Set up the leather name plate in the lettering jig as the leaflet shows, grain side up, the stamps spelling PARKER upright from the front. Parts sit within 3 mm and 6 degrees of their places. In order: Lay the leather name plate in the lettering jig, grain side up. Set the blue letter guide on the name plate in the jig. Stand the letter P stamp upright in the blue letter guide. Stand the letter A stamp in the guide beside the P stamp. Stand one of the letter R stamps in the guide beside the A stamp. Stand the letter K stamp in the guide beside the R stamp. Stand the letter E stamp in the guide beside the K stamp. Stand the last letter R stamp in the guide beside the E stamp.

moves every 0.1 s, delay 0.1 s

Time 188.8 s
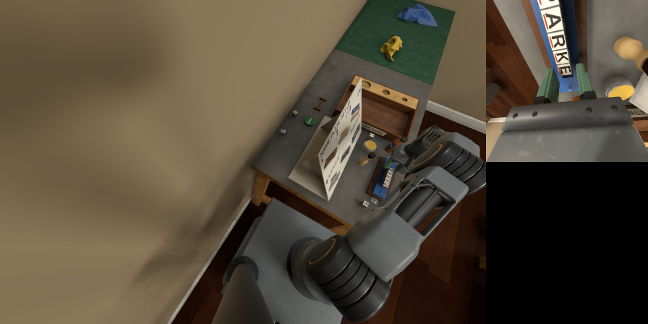C565 R659681334493599490416500554032e607589291 E531565

R476472475505502502500
R465473464506502503500
R459481457505502503500
R456490455504502502500
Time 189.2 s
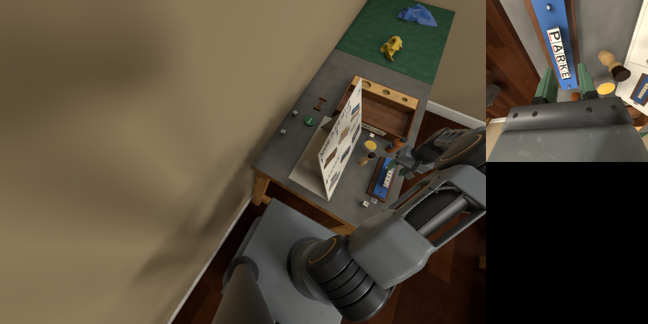C565 R650670324491600497417494556038e602569284 E531565

R455500453504502502500
R456506454505502503500
R460516458505502504500
R465523464505502503500
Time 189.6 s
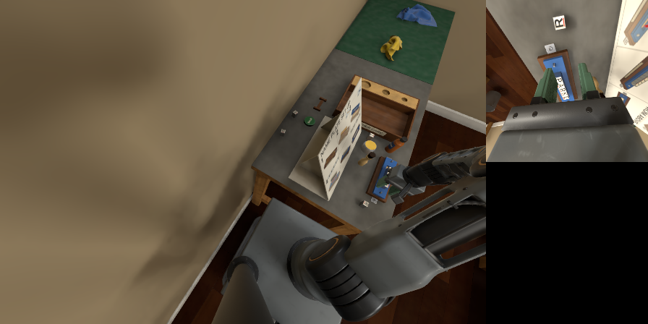C565 R632669305488599505419488558038e595553273 E531565

R476524475504502503500
R487519486503502502500
R495512495
hold
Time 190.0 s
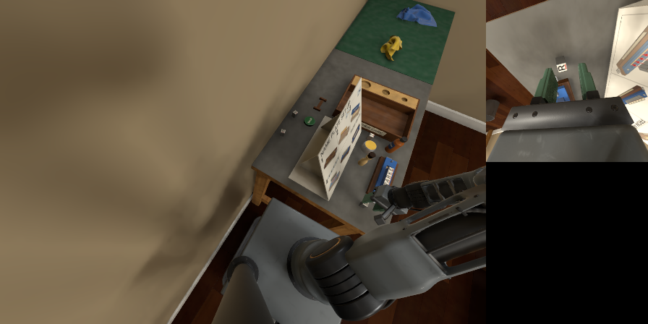C565 R621678294485598511421481559038e597553270 E531565

hold
hold
hold
R504507501
R506515503
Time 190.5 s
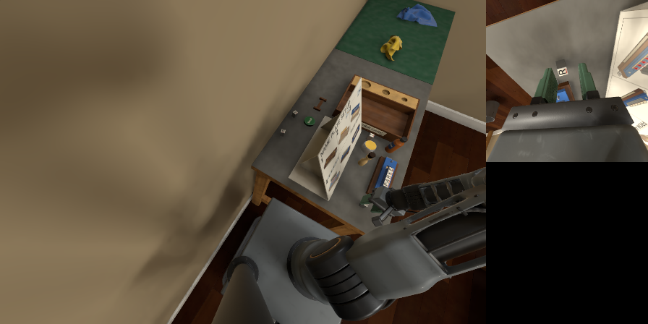C565 R621680293485598512422481559038e598554270 E531565

R505520502
R502519501500500500474
R500517500
R500513500
